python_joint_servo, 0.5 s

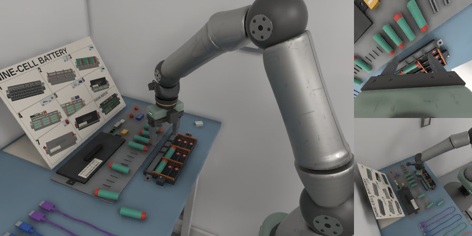R joints 11 27 -16 106 10 49 -2, 492 -200 849, 0 0 -100, -50 -86 0, 81. Torso joints 410. Camera 229 459 1379, 27 -80 -54, -93 -37 8
arm.servo_j([0.197, 0.471, -0.278, 1.846, 0.166, 0.850, -0.030])
arm.gripper.move(0.081)
torso.move(0.410)

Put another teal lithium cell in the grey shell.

arm.servo_j([0.149, 0.657, -0.459, 1.559, 0.328, 0.997, 0.678])
